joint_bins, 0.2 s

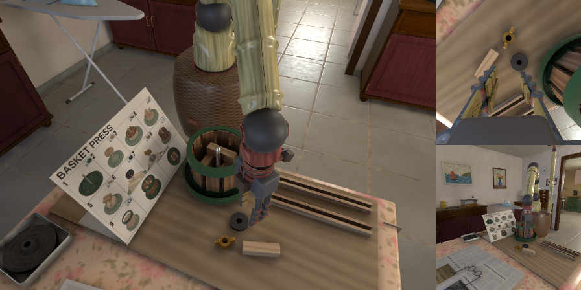R joints -40 26 32 78 1 45 65, 509 404 927, -2 -1 -100, -43 -90 2, 42. Torso joints 264. Base. Camera 852 516 1519, -60 -36 -71, -52 86 0

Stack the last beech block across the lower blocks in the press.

127 145 125 113 127 129 183 82 128 128 128 128
